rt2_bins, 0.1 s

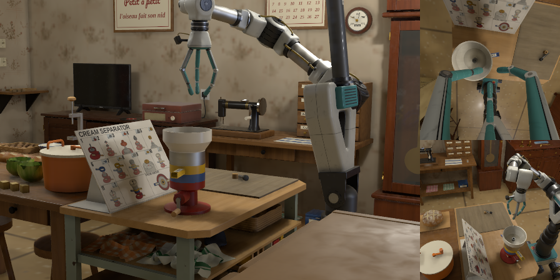R 486 98 398, 5 -3 -100, -36 -93 2, 39, tips 0 -26 199, 22 13 200, -23 13 200. Base. Camera -628 1770 526, 53 -83 -14, -84 -54 1

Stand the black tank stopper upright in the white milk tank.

0 129 113 116 122 123 129 198 128 128 128 128 128 128 128 128 128 128 128 128
